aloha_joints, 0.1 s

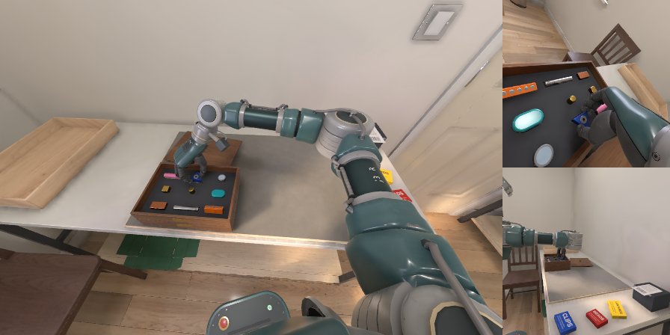R joints 86 26 -88 89 112 -63 -47, 506 72 79, 0 0 -100, -23 97 0, 23, tips 15 29 124, 23 67 125, 6 66 125, -10 42 56, -22 42 51. Torso joints 576. Base. Head -14 49. Camera 130 -22 514, 63 -16 -76, -25 -97 0
[1.500, 0.460, -1.532, 1.546, 1.958, -1.103, -0.826, 0.24, 0.015, 0.029, 0.124, 0.023, 0.067, 0.125, 0.006, 0.066, 0.125, -0.010, 0.042, 0.056, -0.022, 0.042, 0.051, 0.576, 0.000, 0.000, 0.000, -0.251, 0.853]

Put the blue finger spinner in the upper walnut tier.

[1.492, 0.462, -1.534, 1.547, 1.952, -1.098, -0.829, 0.09, 0.015, 0.033, 0.123, 0.023, 0.065, 0.124, 0.006, 0.064, 0.124, -0.010, 0.042, 0.056, -0.021, 0.042, 0.051, 0.576, 0.000, 0.000, 0.000, -0.249, 0.853]
